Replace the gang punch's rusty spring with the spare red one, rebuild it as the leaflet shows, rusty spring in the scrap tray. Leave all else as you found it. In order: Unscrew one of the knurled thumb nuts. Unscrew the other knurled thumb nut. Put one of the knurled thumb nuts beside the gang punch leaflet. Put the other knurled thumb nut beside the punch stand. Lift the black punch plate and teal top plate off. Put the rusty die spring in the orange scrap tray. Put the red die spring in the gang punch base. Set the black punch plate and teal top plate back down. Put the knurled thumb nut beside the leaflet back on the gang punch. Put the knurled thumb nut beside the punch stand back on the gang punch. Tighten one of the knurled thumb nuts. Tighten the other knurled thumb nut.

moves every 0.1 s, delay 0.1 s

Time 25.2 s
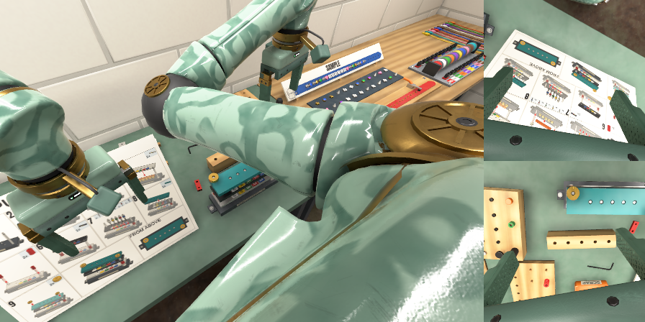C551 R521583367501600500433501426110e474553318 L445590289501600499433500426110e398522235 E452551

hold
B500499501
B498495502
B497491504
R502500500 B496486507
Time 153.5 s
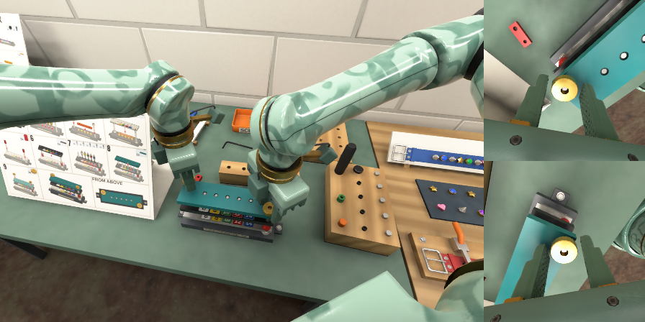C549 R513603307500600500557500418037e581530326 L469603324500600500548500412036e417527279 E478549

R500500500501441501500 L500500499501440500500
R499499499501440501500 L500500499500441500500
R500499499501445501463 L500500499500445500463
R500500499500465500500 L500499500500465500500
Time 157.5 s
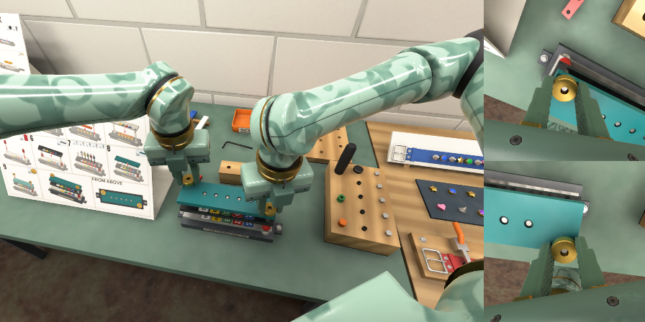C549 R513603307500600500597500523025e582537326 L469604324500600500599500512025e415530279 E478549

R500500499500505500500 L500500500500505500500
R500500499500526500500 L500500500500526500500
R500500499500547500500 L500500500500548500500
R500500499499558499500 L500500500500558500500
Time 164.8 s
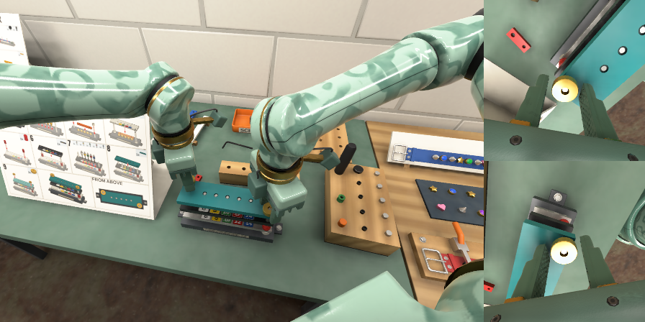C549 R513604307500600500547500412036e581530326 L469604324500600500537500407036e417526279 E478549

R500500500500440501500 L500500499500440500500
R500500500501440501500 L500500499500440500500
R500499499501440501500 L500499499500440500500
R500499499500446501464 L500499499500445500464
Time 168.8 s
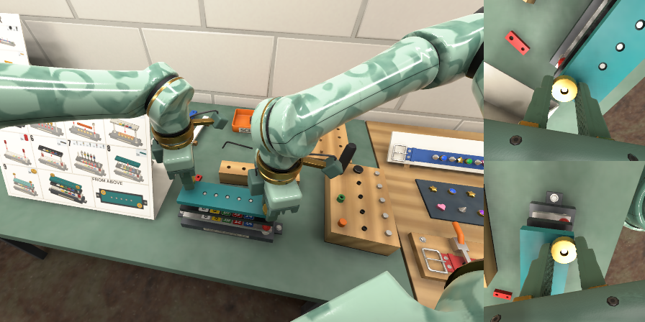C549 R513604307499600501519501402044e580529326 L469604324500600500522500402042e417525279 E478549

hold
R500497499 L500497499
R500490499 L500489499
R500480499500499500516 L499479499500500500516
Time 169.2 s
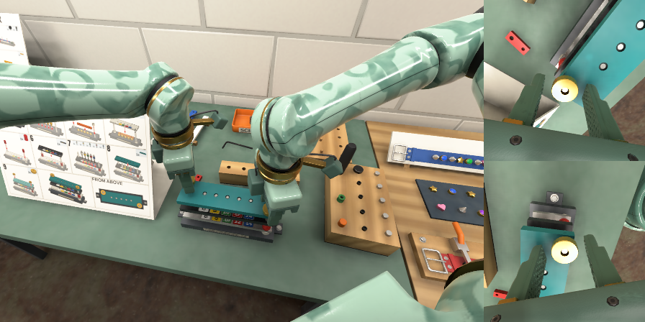C549 R513603307499600501519501402044e580529326 L469604324500600500522499402044e417525279 E478549

R500466499 L494465499
R500455499 L489454498
R500451499 L484451497
R500454499 L482456497
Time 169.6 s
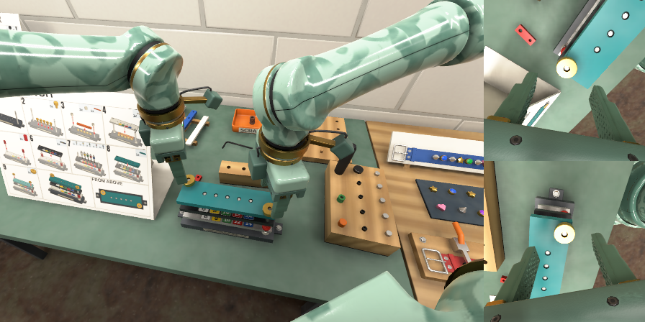C549 R513590307499600501519501402060e582520323 L467590324500600500522500402060e415517276 E478549

R499465500 L485466498
R499477500 L491477499
R500488500 L495489500
hold
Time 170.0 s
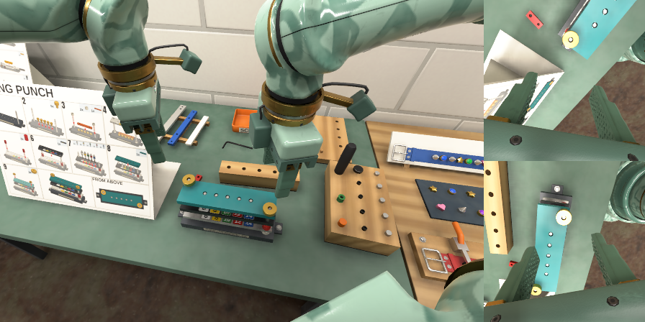C549 R513575307499600501519501402060e584511320 L461575324501600500522500402060e412508271 E478549

hold
hold
hold
L500499499
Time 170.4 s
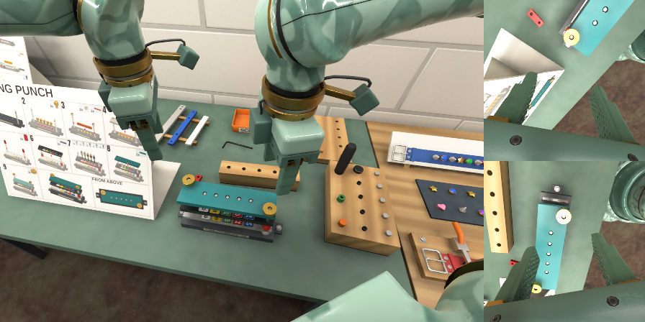C549 R513574307499600501519501402060e584510319 L460574324500600500522499402060e411508271 E478549

hold
hold
hold
hold
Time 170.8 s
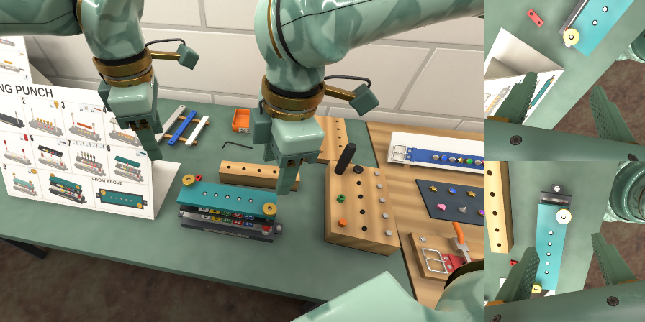C549 R513574307500600501519501402060e584510319 L460574323500600500522499402060e411508271 E478549

done
